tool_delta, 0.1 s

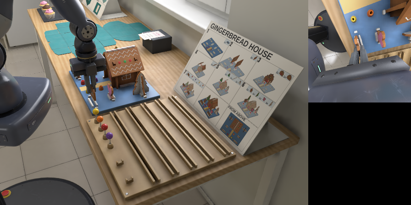R -219 555 895, 0 100 0, 89 0 45, 7. Base. Camera 620, 0 57 83, 100 -1 0

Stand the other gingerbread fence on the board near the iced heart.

R500500505500500500499
